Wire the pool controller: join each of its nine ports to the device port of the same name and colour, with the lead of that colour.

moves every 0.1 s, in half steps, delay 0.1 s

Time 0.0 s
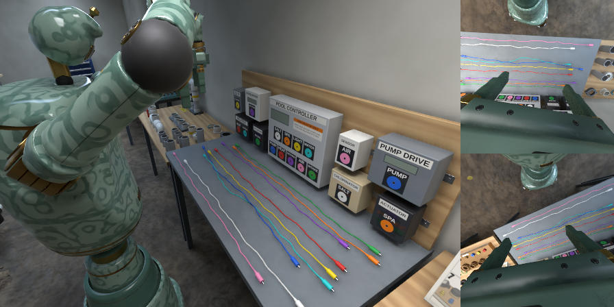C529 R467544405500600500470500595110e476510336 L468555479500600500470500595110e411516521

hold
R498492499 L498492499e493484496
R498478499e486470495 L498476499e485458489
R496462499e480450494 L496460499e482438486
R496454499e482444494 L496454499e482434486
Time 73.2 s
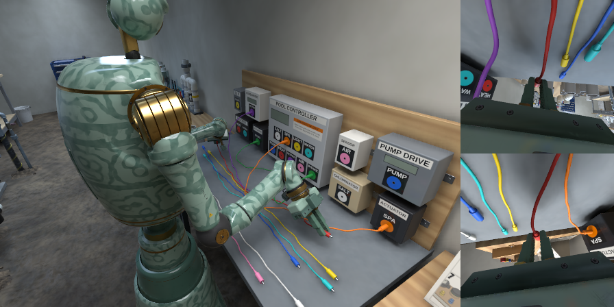C529 R567646383551571452572495569012e483619364 L474649558489571570401500484013e411618498

R462472608505464497500e485504516 L497474540500532500500
R464476609505464497500e492502518 L498476542498534500500
R467476611505462497500e499500521 L498476542498534500500
R469478612506462499500e506498523 L496476542500532498500
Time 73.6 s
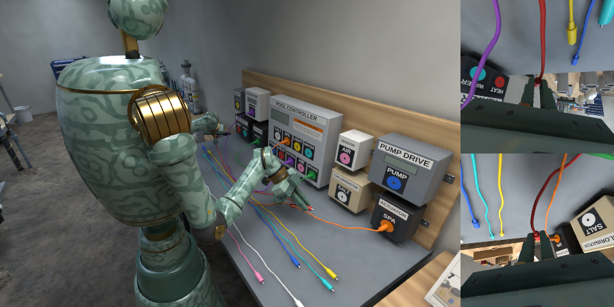C529 R557640409565571472548491587012e480620368 L474642566508571570401500512013e400614509

R474482615508464500500e513496530 L497476540500532498500
R479484618508464500500e520494534 L499478541500534500500
R483484617508464500500e525492537 L501482541498534500500
R484484617508464498500e530488538 L505484540498534499500
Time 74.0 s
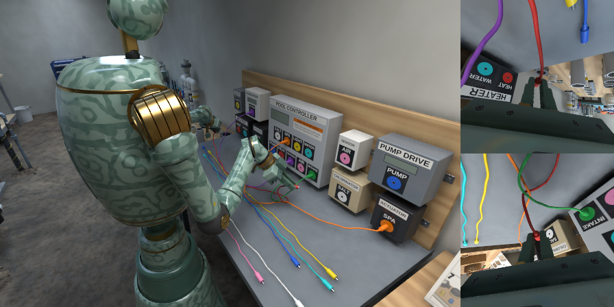C529 R552636433570571493523486596012e482619374 L473638575525571566407500536013e390605521

R483484619508464498500e532484540 L509486539500534498500
R481484618506464501500e530482540 L511490538500532500500
R473484613506462501500e528482541 L515496538500532500500
R469488612508462500500e527482537 L521500536500534500500
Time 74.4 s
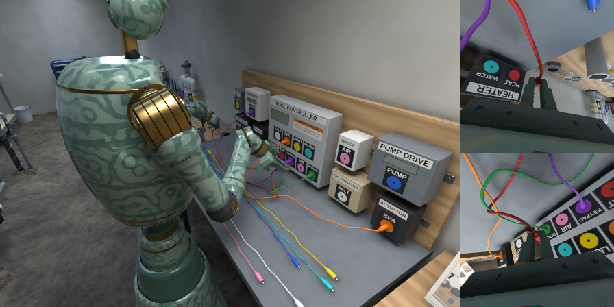C529 R549633455570570512501483598012e488616383 L475636582539571559416500555013e384593531

R472496609508462500500e531480534 L527506535498534500500
R480506605508464500500e535474533 L531510536498534499500
R490524595507464503500 L539520536500534498500
R499536582507466503500 L543526535500532500500
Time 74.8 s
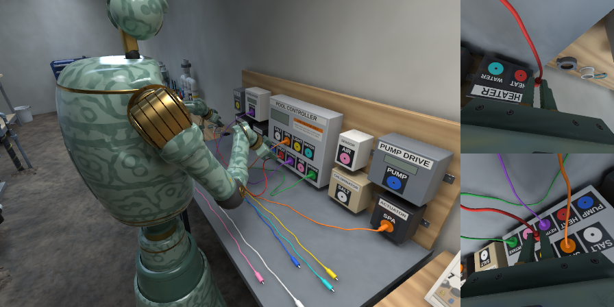C529 R543632481563569535472478593012e494611391 L482637591553571546435500576013e385586538

R514544569507470503500 L547530532498532500500
R524542556505478503500 L545528526498530500500
R520526532502488501500 L530518515500518500500
hold
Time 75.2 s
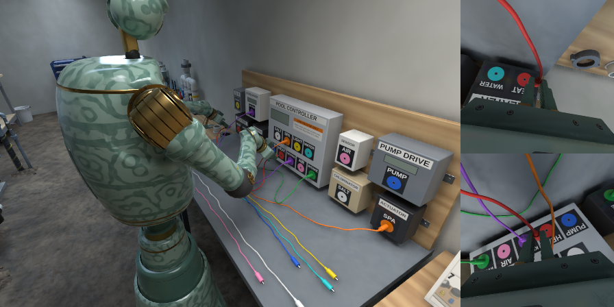C529 R545641495555568548455475586012e501606397 L491643598562571534452500588013e396584542

R501500498
hold
hold
hold
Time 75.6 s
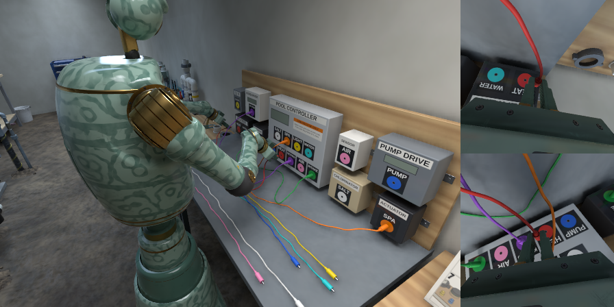C529 R546641495554568549455474585012e502605397 L491644598562571533453500588013e398585542

R501500498
R503500497 L501500498
hold
hold
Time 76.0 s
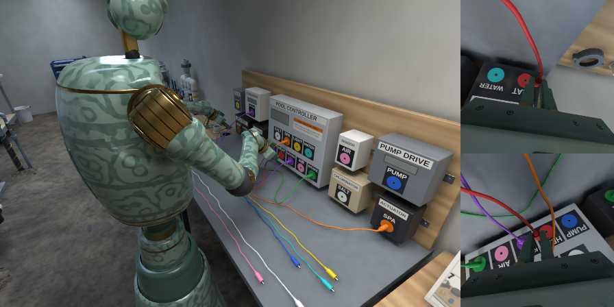C529 R546642495554568549455475586012e502605397 L492644597562571533453500588013e399585542

hold
L498498500
R500504508 L505502497
R501512522 L518508490
R502516533 L529514483
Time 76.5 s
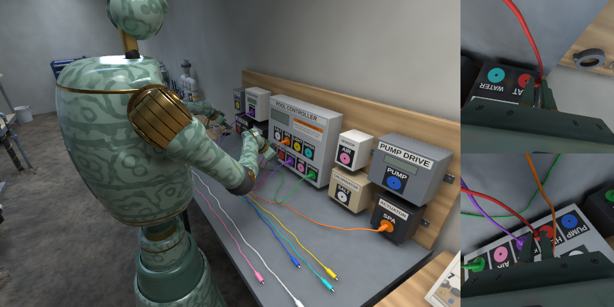C529 R547642496554568549455475586012e502604398 L493644597562571533453500588013e399585541

R502516534 L533516482
R507510529 L530512489
R513506520 L524506498
R517502512 L520502506
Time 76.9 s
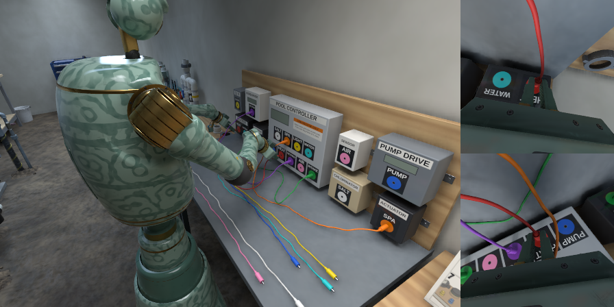C529 R548645502554568549455475586012e501601405 L498647594562571533453500588013e405589540

R516500508500498502500 L518500506
R516498508 L518498506
R519498510 L518500508
R519498510501500498510 L518500508500502498510
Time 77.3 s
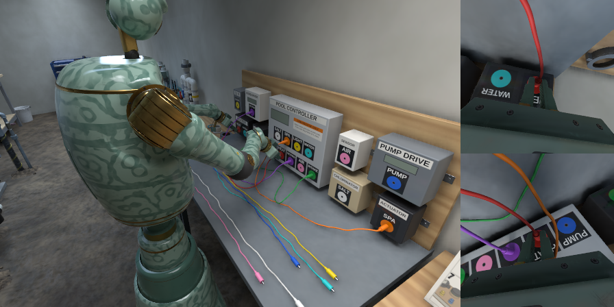C529 R551646505553569549454474585012e502598408 L502647596562571533453500588013e409589539

R516498508501500498507 L516500507500500498507
L512502505500500498500
R502500501
R493502496 L489500496
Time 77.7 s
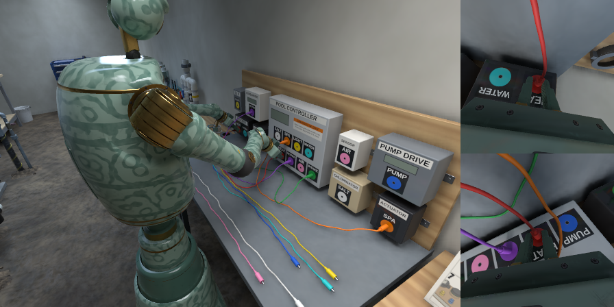C529 R553645506554568549454474585019e503597410 L505647597563571533453501588020e413589539

R479508491e501512485 L477506491
R468512485 L468510485
R463510482 L465508482502500500500
R468508485 L472504484
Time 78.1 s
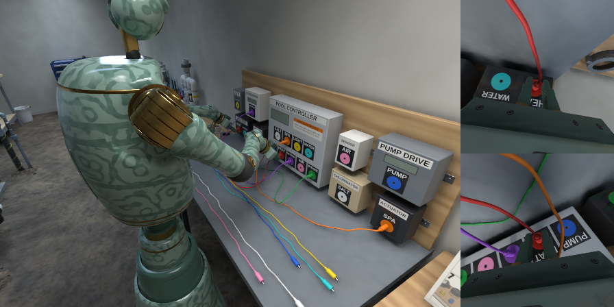C529 R548647504554568549454474585019e502599407 L500649595562571533453500588020e408590539

L486504491
hold
hold
R500498500500500500490 L500498500500500500490
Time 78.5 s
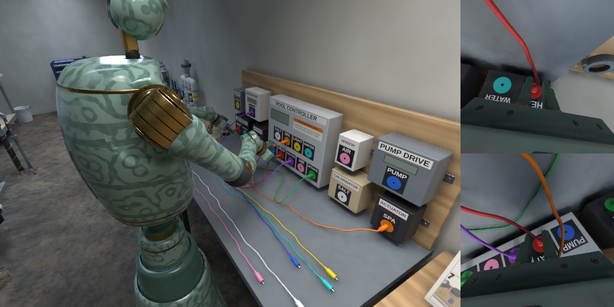C529 R545648502554568549454474585019e501602405 L497650593563571533453500588020e403590539

hold
hold
hold
R502498501 L504498501
R509498504 L509498504
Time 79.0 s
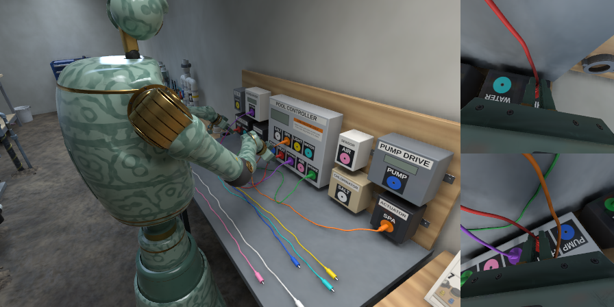C529 R545648502554568549454474585009e501602405 L497650593563571533453500588009e403590539

R514500507 L514500505
R516500508 L516500507
R523498511 L523498511
R528498514 L528498514500500498500
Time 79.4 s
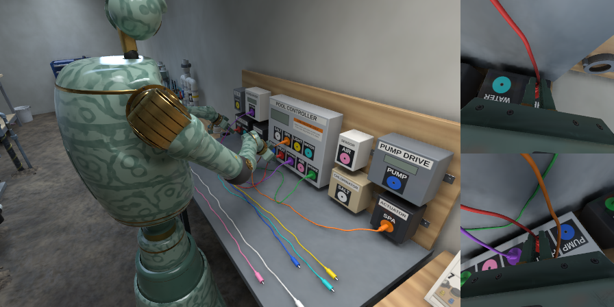C529 R546648503553569549454474585009e501600406 L498650594562571533453500588009e405590539

R526500512 L529498512
L523498509
hold
hold
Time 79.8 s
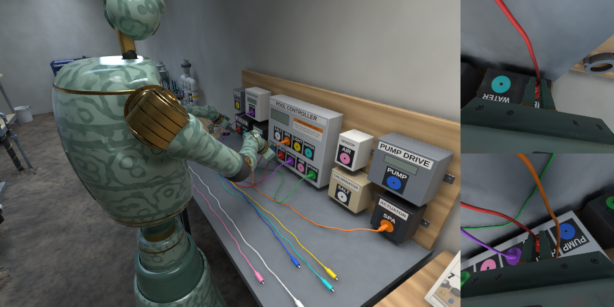C529 R547648503553569549454475585009e501599408 L499650594562572533453500588009e408590539

R523500511503500497491 L523498509501500498491
hold
L523498511501500496500
hold
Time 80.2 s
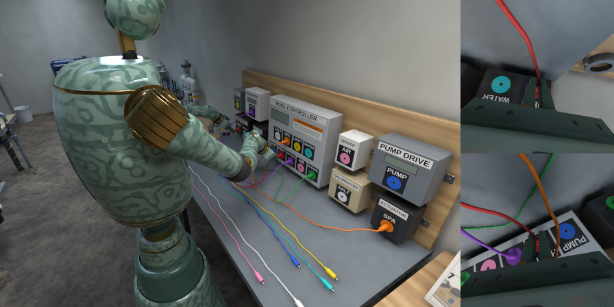C529 R547648503552569549454474585008e501599408 L499650594561572532454499589008e408590539

R516500508 L516498507
R502498501 L502498501
R495498497 L496498499
L497498497
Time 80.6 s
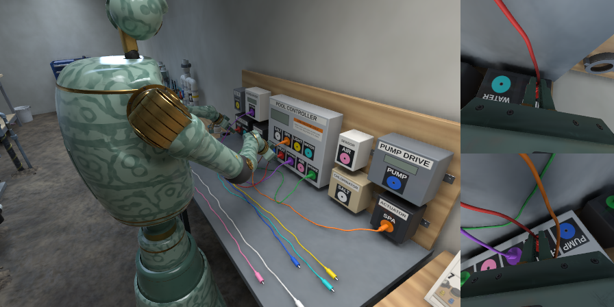C529 R547648503553569550454474585007e501600406 L499650594562571532454500589008e407590539

hold
L500498498
hold
R496498499500500500510 L498498499500500500510
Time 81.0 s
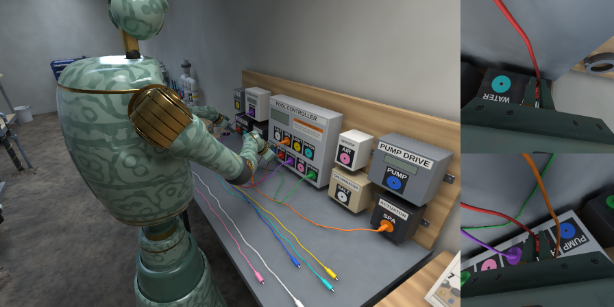C529 R547648503554568550454474585007e501601406 L499650594563571533453500589008e406590539

R496498499500500500508 L498498499500500500508
hold
hold
R493486496498502500509 L491490496500496500509
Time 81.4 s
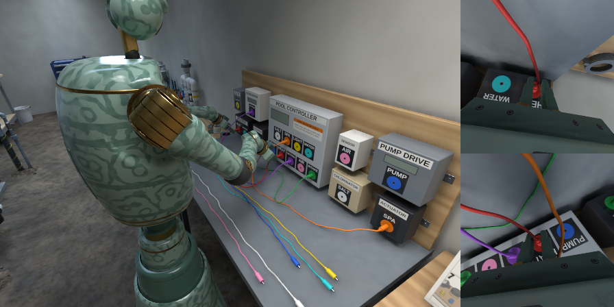C529 R546648503554568550454474585015e501601406 L498650594563571533453500588016e405590539

R478460487498506500500 L477470489500488500500
R478438468498514499500e491518480 L465456482502480500500
R494428450498522499496 L461456476502474500500
R513428431496530499500 L465466473500470500496
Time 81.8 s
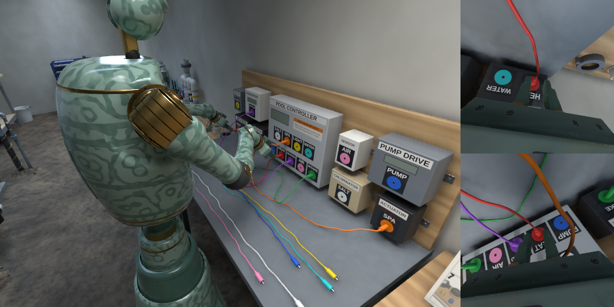C529 R543638499557569545460475588024e499603403 L493644591559571539445500583025e398589539

R519430417493534497500 L467478475500468500500
R521438407493538497500 L470488476500468500500
R522446400493540497500e471520488 L470494476500468500500
R522460394492540500500e473518488 L469496474500468500500
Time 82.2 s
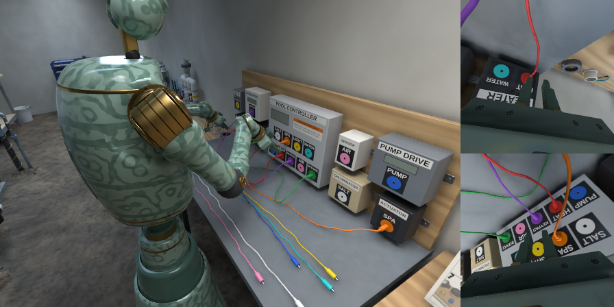C529 R546626484565569531479478595020e494608399 L487640587550571550429500571021e391591536

R526476391492538500500e474518484 L471498474502468500500
R525492387492538500500e472520478 L473498473502468501500
R524506385492538500500e475520471 L473500473500468502500
R520518386494536501500e475520465 L475502471500468500500
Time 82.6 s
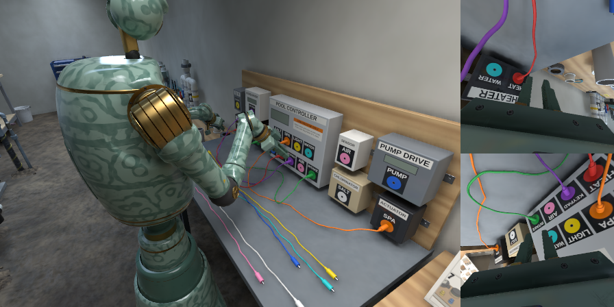C529 R552621459571570506509483598020e489612395 L480639581536571561413500550021e390597530

R513524388494532501500e474522459 L477502473500468500500
R504526386494530501500e471522457 L477504471500468500500
R501528385494530501500e469520456 L476506469500468502500
R502528387494530501500e471516457 L478506468500468502500
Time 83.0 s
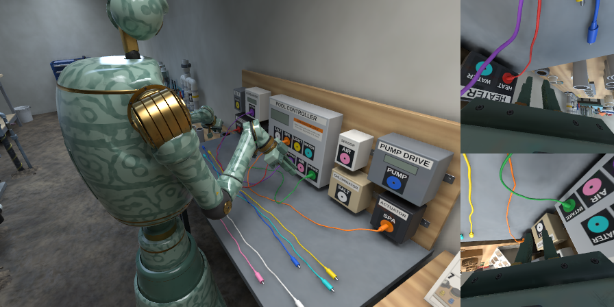C529 R554626435569571488530487594020e484617387 L475640575521571568404501529021e393605522

R502528388494532501500e476512458 L480508468500468500500
R504530388492532502500e480510459 L480510468502470500500
R509530389493532504500e484506461 L480512468502470501500
R513530390495532503500e489504463 L482512467500468502500
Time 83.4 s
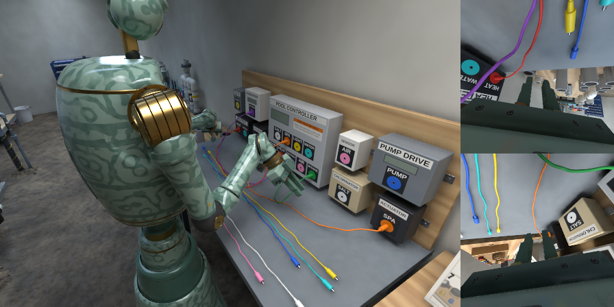C529 R555632412563571470551491586020e478620377 L470642568505571571400501506021e398612512

R515530392494532501500e494504466 L484512467500468500500
R518532395494532501500e499502469 L484514467500468500500
R521532396495530503500e506500472 L484514467500468502500
R523534396497530503500e511498475 L483512465500470502500
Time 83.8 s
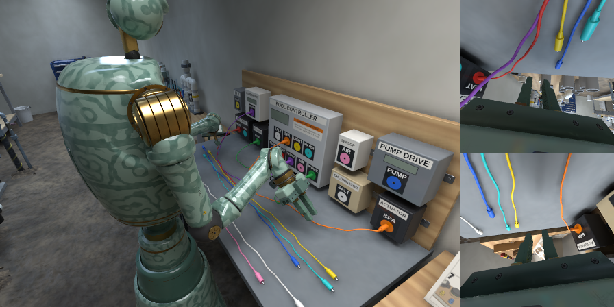C529 R559638389553571454569495572020e477620370 L467645562488571569402500482021e405617501

R521536398497532503500e515496476 L485514464500470500500
R522536400495532503500e520494479 L483514465502468500500
R522538402495530505500e524492480 L483514465502468501500
R517530422497524505500e521494483 L489510472500476502500
